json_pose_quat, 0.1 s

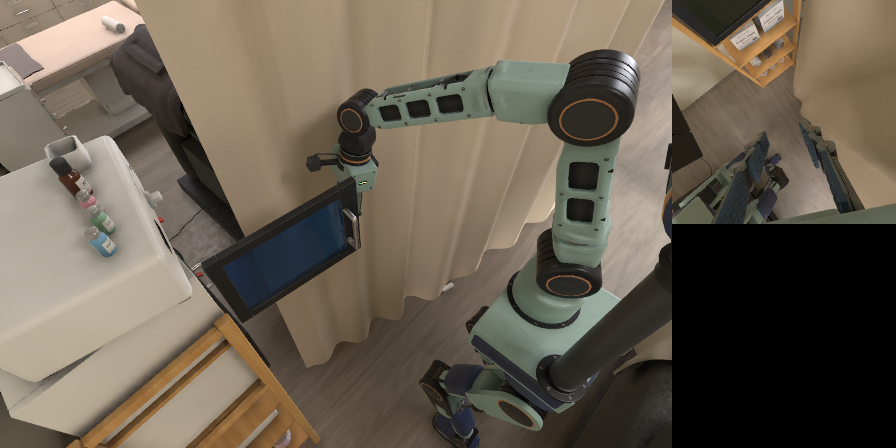R 447 185 1108, 6 18 -98, 93 -36 -1, 51. Camera 12 549 1835, 48 -37 -80, -70 -71 -9
{"arm": {"position": [0.447, 0.185, 1.108], "rotation": [0.056, -0.822, -0.561, -0.077], "gripper": 0.051}}

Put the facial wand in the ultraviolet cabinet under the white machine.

{"arm": {"position": [0.447, 0.185, 1.089]}}
